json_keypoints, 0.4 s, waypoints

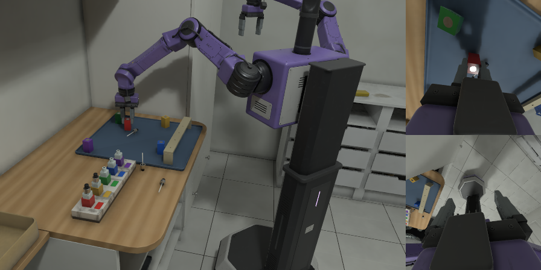R 465 -102 418, 0 0 -100, 0 -100 0, 94. L 517 499 55, 0 0 -100, -50 -87 0, 28. Base. Camera -778 986 704, 73 -51 -46, -54 -84 6
{"right": {"points": [465.1, -102.0, 538.0, 464.9, -45.0, 418.1, 465.0, -159.0, 418.0]}, "left": {"points": [516.3, 499.0, 175.4, 504.7, 478.7, 55.4, 528.6, 519.8, 55.5]}, "base": [0.0, 0.0, 0.000]}

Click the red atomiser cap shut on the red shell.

{"right": {"points": [464.4, -102.2, 538.3, 464.4, -45.1, 418.3, 464.4, -159.1, 418.3]}, "left": {"points": [386.2, 584.8, 233.1, 383.5, 565.9, 113.0, 389.0, 604.1, 113.1]}}
